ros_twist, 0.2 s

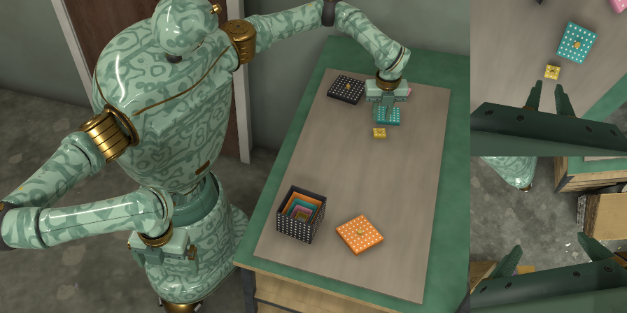R 418 -339 191, 0 1 -100, 87 50 1, 110. L 491 429 98, 1 0 -100, 79 61 1, 26. Camera 927 -596 1121, -48 46 -74, 74 67 -7

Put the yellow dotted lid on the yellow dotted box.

right_twist: {linear: {x: 0.000, y: 0.000, z: 0.000}, angular: {x: 0.00, y: 0.00, z: 0.00}}
right_gripper: {position: 0.110}
left_twist: {linear: {x: 0.000, y: 0.053, z: -0.056}, angular: {x: 0.02, y: 0.01, z: 0.08}}
left_gripper: {position: 0.026}
